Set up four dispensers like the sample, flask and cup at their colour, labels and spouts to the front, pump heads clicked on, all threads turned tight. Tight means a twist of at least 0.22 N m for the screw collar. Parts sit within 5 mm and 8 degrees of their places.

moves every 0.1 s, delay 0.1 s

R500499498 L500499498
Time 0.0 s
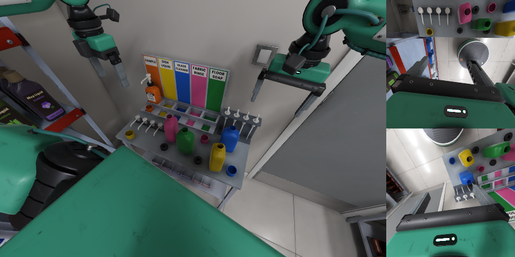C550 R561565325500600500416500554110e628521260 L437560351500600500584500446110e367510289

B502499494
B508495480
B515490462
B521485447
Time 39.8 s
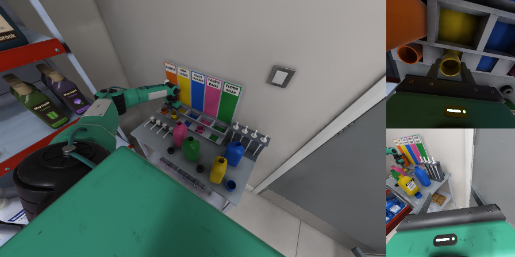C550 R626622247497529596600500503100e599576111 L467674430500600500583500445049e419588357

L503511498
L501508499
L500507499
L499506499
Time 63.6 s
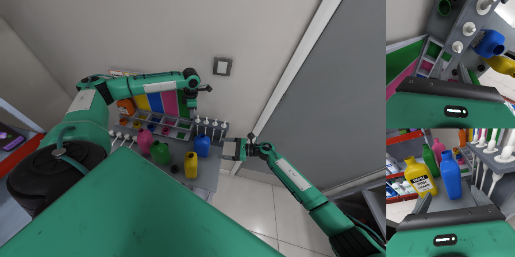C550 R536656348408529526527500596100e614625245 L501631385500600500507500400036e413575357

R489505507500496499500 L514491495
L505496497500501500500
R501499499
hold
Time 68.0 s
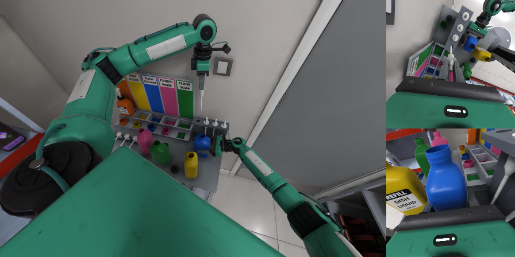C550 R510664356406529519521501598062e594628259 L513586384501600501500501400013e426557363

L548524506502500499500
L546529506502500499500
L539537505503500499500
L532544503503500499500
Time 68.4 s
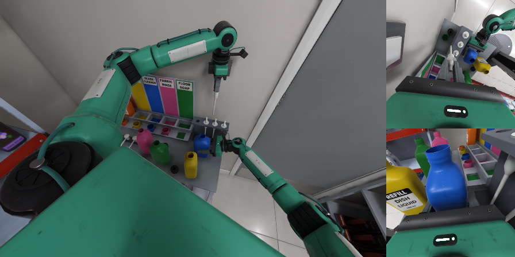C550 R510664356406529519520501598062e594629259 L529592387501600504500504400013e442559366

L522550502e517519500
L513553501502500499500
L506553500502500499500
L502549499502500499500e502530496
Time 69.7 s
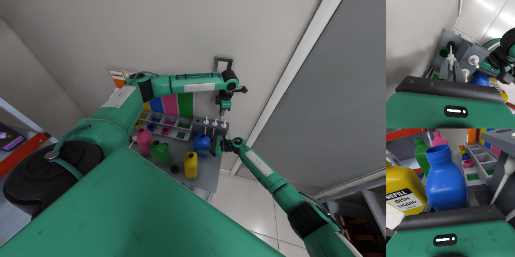C550 R510663356406529520521501598062e594628259 L542633389503600509500509400013e450577365

L499503498
L497507497500500501500
L497510498
L499509499
L501509499
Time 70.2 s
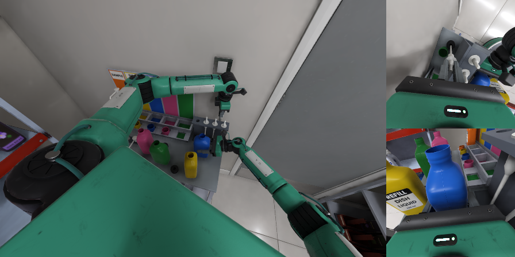C550 R510663356406529519521501598062e594628259 L541636389502600509500509400013e449578365

L501508499
L501506499
L501503499
L503501498
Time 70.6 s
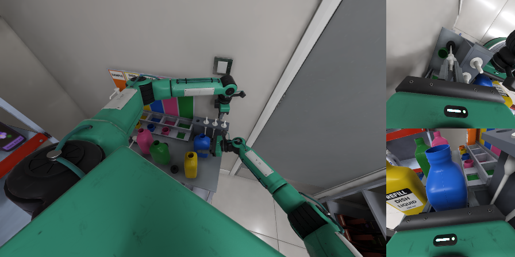C550 R510663356406529519520501598062e594628259 L541640389502600509500509400013e450580364

L506499498501500500500
L511499497502500500500
L515498497502500499500
L516499496502500499500
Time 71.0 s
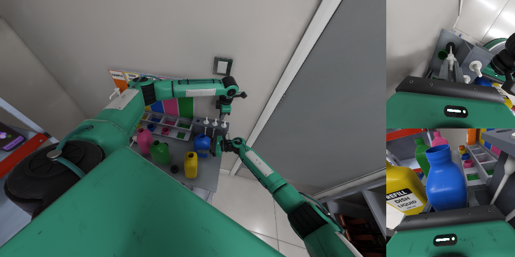C550 R510663356406529519520501598062e594628259 L543641389502599510500510400013e452580364

L515499496502500499500
L512499496502500500500
L508498498
L503496498
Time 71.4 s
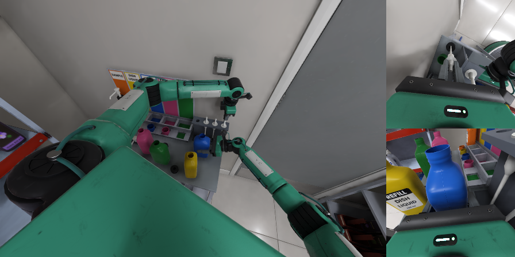C550 R510663356406529519520501598062e594628259 L549641388503599513500513401013e457581364

L499492498
L497485497
L498480497
L499484497
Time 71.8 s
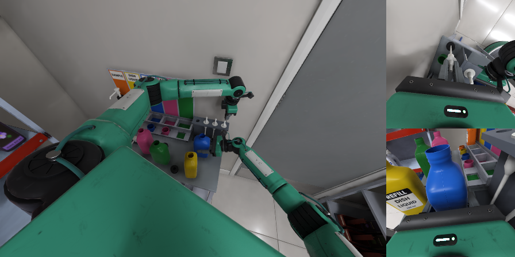C550 R510663356406529519520501598062e594628259 L550639387503599513500513401013e457580364

L500491497
hold
hold
hold
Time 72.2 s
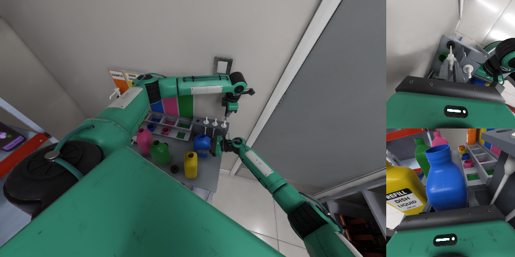C550 R510663356406529519520501598062e594628259 L549634387503599513500513401013e456578365

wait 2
L500483498e503490502
L500466498499499500500e503483503
L500452499e503479503
L500449498498499501500e506477503
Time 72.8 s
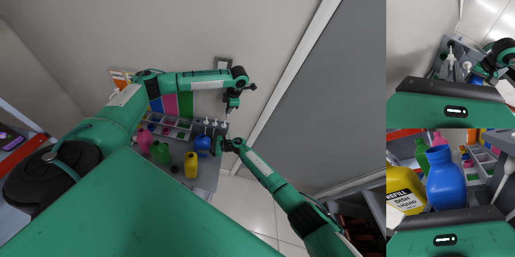C550 R510664356406529519520501598062e594628259 L549627387503599513500513401013e456575365

L500445499498499501500
L500445498
L501444498499498500500
L500445498498498500500
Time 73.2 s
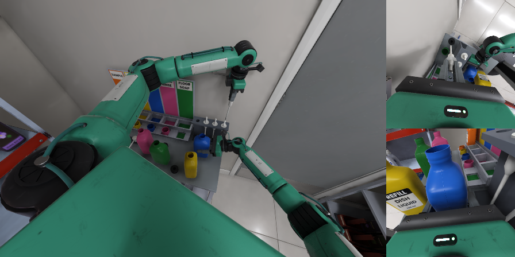C550 R510663356406529519520501598062e594628259 L549606387502599510502510401013e458565366

Re497499502 L497447495498498501500e507473500
L492451491498498501500e498464499
L482463483498498501500e485465499
L472477475497498500500e472475499
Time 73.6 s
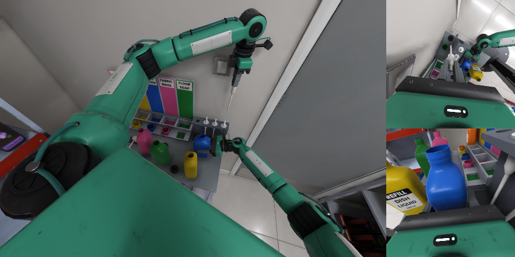C550 R510663356406529519520501598062e594629259 L548584385501600508504508400013e459553366

L464494468497499500500e464491499
L461508465497499501500
L461517464497498501500
L463521465
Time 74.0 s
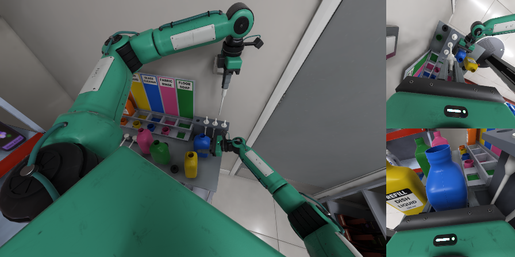C550 R510663356406529519521501598062e595628259 L533580372501600504507504400013e445547366

L465522467498499500500
L467521469498499500500
L474517475
L482512482498500501500e483504496
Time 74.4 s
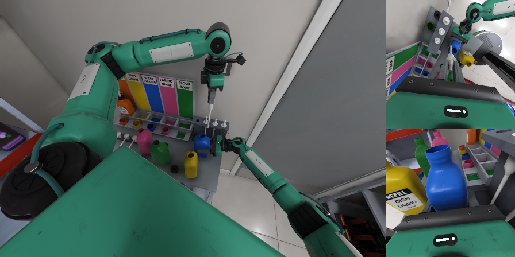C550 R510663356406529519521501598062e595628259 L518589359501600502509502400013e429552364

L491506489
L496503494
hold
hold
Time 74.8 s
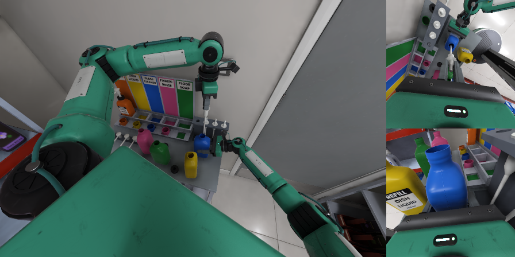C550 R510664356406529520521501598062e594629259 L515593356500600500509500400013e424554363

hold
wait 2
L498513497
L497529496501500500500
L497541496
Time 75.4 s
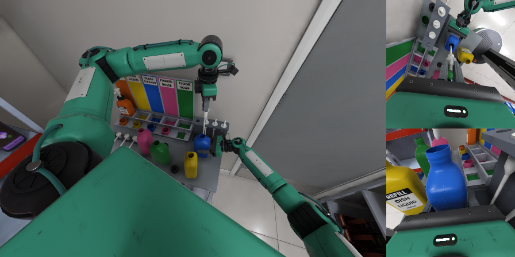C550 R510664356406529520521500598062e594629259 L514597355500600500509500400013e424555363

L499545498
L500547498
L501547498
L500547498e499518498
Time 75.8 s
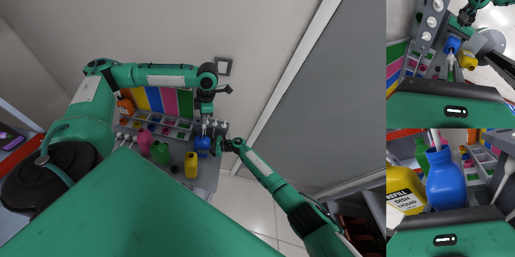C550 R510664356406529519520501598062e594629259 L514613355500600501509501400013e422563362

L500545498e500515499
L500539498
L501531498
L501520499
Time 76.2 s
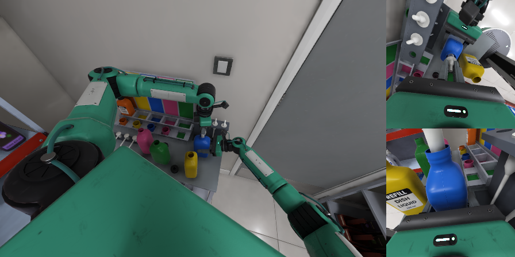C550 R510663356406529519521501598062e595628259 L514632355500600501509501400013e422570361

L500513499
L500506498
hold
hold
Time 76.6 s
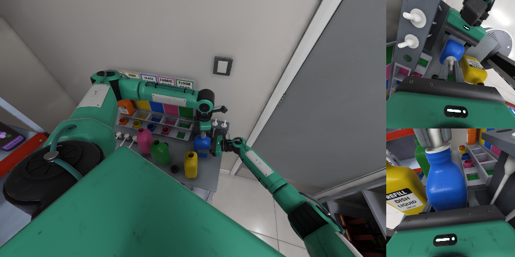C550 R510663356406529520521500598062e595628259 L514638355500600501509501400013e422573361

hold
L500500499
hold
hold
L500500499500500500523
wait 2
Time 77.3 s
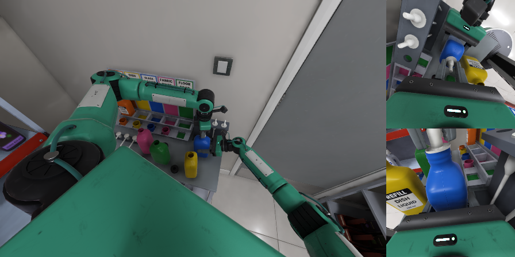C550 R510663356406529519520501598062e595628259 L514638355500600501509501400033e422573361

L500499498
L500498498
L500497498
L501489499
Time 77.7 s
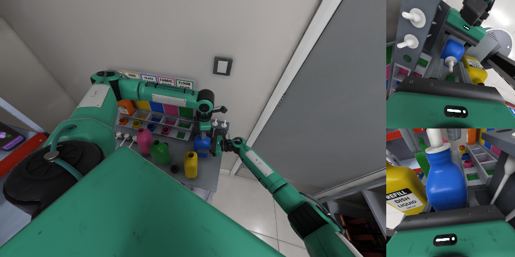C550 R510663356406529519520501598062e595628259 L514638355500600501509501400036e422573361

L501478499
L500473499
L500475499
L500483498
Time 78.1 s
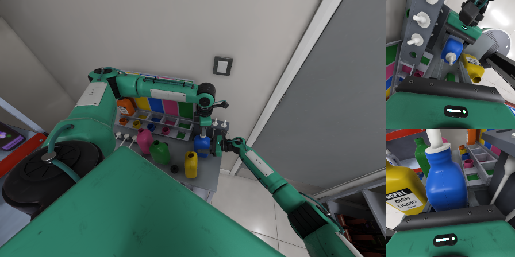C550 R510663356406529519520501598062e595628259 L514631355500600501509501400036e422570361

L500491499
hold
hold
L501499498
Le502493501
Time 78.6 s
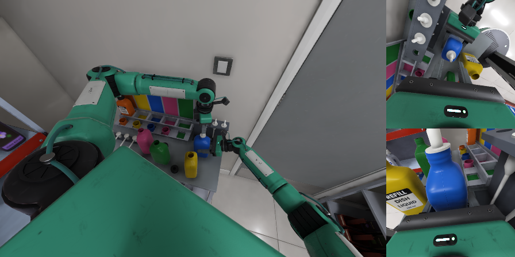C550 R510663356406529519520501598062e595628259 L513627355500600501509501400036e422569361

Le502482502
Re499497503 Le503473503
Re501501503 Le504471503
Re501501503 L500499499e505471502
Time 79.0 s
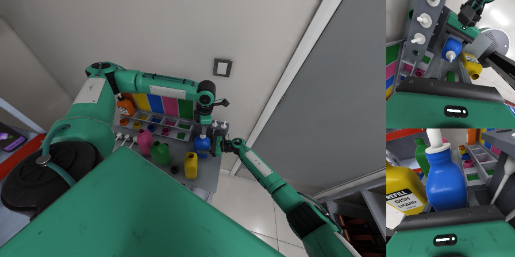C550 R510665356406529519520501598062e594629259 L514629355500600501509501400036e422564362

Le506472501
Le507471501
Le509470500
L500498499e510468499
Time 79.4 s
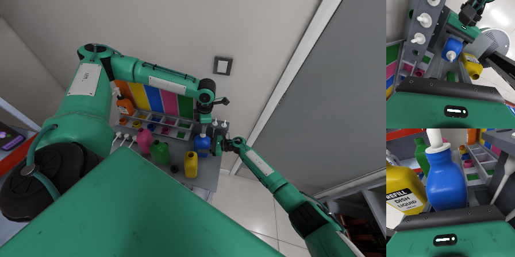C550 R510663356406529519520501598062e595627260 L514627355500600501509501400036e424550363

Le511470498
Le508477499
hold
hold
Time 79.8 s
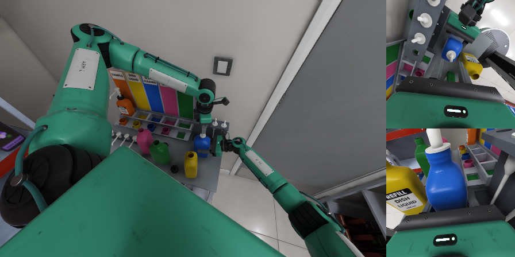C550 R510664356406529519520501598062e595628260 L514628355500600501509501400036e428538362

hold
L500499499
hold
L506497503501497500518
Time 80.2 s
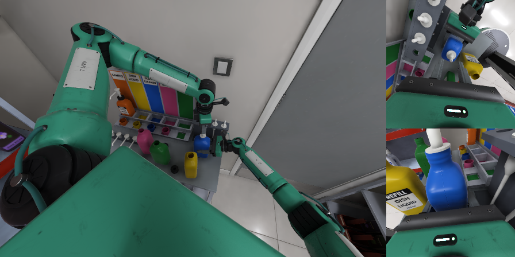C550 R510664356406529519520501598062e595628259 L514628355500600501509501400036e428538362

L516495511501491500500
L526492519501486500500e526494504
L533490525501483500500
L536488528501482500500
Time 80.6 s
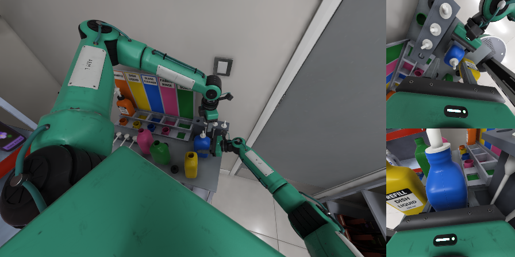C550 R510664356406529519520501598062e595628259 L519626360500600501520501402054e434537363

L536488528501481500500
L535489528502481501500e538496502
L535489527502481501500e540496501
L535488527502481500500e539499500
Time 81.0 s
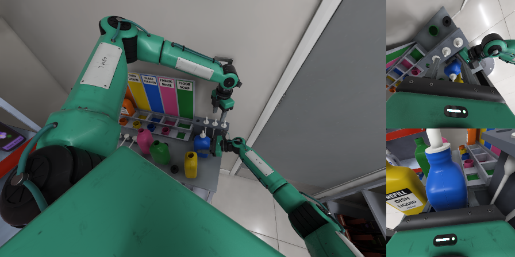C550 R510664356406529519520501598062e595628259 L536621373498600503548503412054e448535364

L534489526502481500500e537502499
L530492523501482500500e536504498
L526497519501483500500
L521504516502482501500
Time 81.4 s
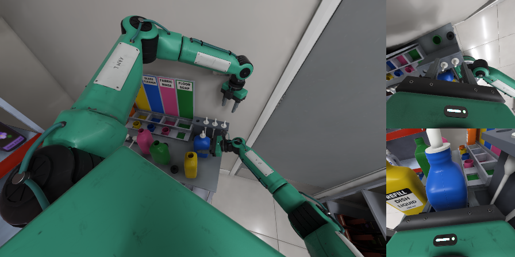C550 R510664356406529519521501598062e594628259 L549618384496600503570505429054e462535364

L517513513502481501500
L513523510501481501500
L509533507501481500500e523521499
L506540503501482500500e521523499
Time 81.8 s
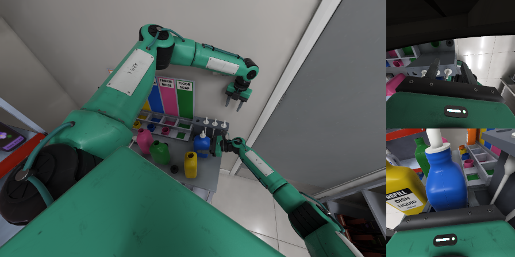C550 R510664356406529519521501598062e594628259 L556625390494600503586507450054e473540363

L502544500501482501500e518527499
L500546499501482501500e517530499
L499547499501481501500e515529497
L500545498501481501500e517529496
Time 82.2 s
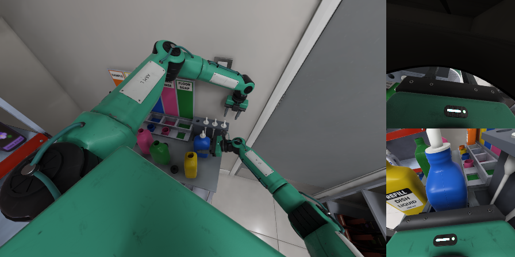C550 R510664356406529519521501598062e594628259 L556645391491600502596509475054e480550363

L500543498501482501500e516530495
L500536498500485500500
L499528498500489500500
L500516498501493500500
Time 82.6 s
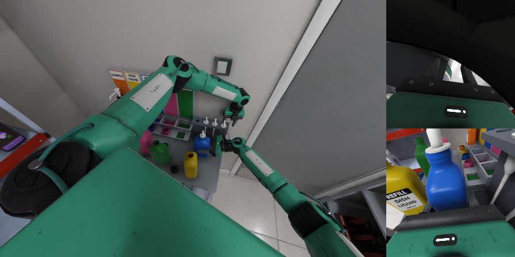C550 R510663356406529519520501598062e594628259 L556662391490599500599510499054e485561361

L500508499501496500500
hold
hold
L500498499500500500500
